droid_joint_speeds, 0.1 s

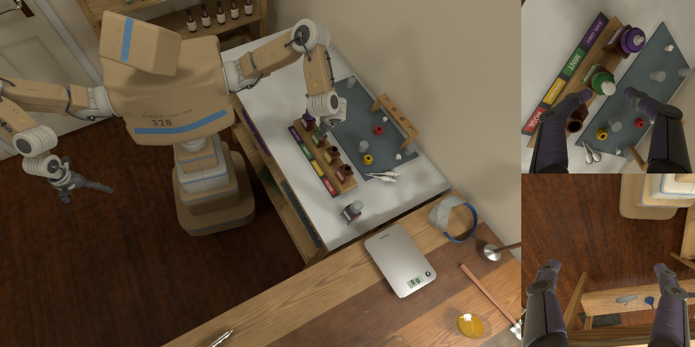R joints -13 140 23 126 -58 37 65, 302 -363 185, 0 0 -100, 0 100 0, 126, tips 0 -74 146, 0 74 147. L joints -20 141 -1 103 -77 42 72, 233 538 176, -35 13 -93, -73 57 36, 43, tips 0 30 146, 0 -29 146. Torso joints 475. Base. Camera 823 143 1145, -42 10 -90, 25 97 -1

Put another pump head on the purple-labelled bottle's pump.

[-0.01, 0.01, 0.00, -0.02, 0.00, 0.02, -0.01, 0.00, 0.000, 0.000, 0.000, 0.000, 0.000, 0.000, 1.08, -0.17, -0.56, 0.27, 0.28, -0.01, -0.09, 0.67, 0.000, -0.009, 0.003, 0.000, 0.000, 0.000, -0.004, 0.000, 0.000, 0.00]
